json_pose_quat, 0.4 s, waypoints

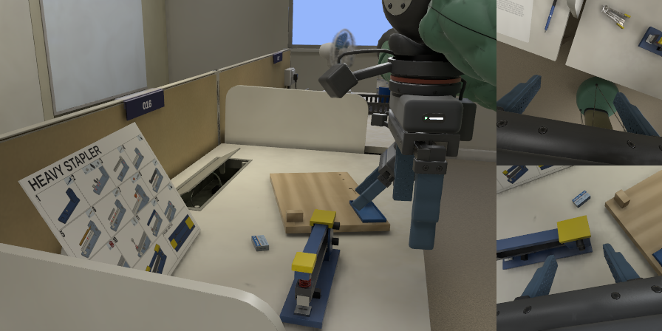R 602 -83 152, 64 -8 -77, -12 -99 0, 70. L 588 372 310, 0 0 -100, 0 -100 0, 110. Camera 678 847 500, 16 -94 -30, -99 -16 0
{"right": {"position": [0.602, -0.083, 0.152], "rotation": [0.022, 0.938, -0.058, 0.341], "gripper": 0.070}, "left": {"position": [0.588, 0.372, 0.310], "rotation": [0.000, -1.000, 0.000, 0.001], "gripper": 0.110}}

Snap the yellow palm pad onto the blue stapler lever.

{"right": {"position": [0.600, -0.082, 0.204], "rotation": [0.023, 0.938, -0.059, 0.341]}, "left": {"rotation": [0.001, -1.000, 0.000, 0.001]}}
